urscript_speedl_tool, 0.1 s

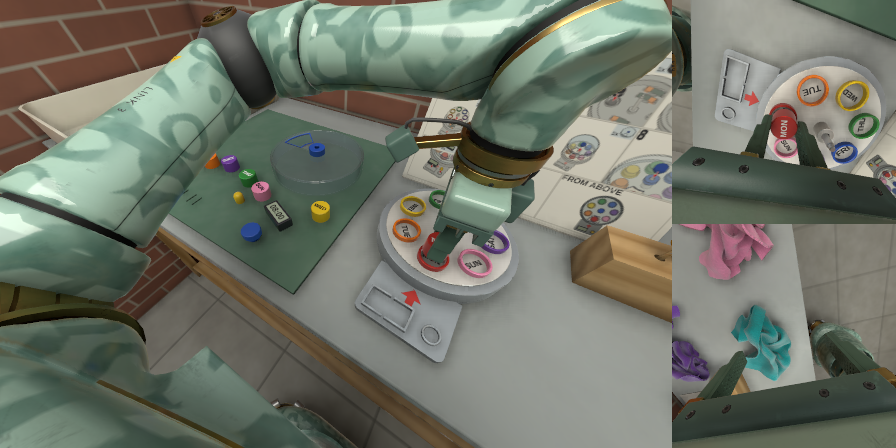R 543 112 -194, 0 100 0, -52 0 -85, 110. L 143 249 178, 0 100 0, 47 0 88, 34. Base. Head 32 50. Camera 330, 0 77 64, 100 0 0

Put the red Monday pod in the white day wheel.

speedl(in_tool([0.000, 0.000, 0.000, 0.00, 0.00, 0.00]), a=5) # right
rq_move(0) # right
speedl(in_tool([0.005, -0.007, 0.035, 0.00, 0.00, 0.00]), a=5) # left
rq_move(183) # left
set_base([0.000, 0.000, 0.00])
set_head([0.00, 0.00])
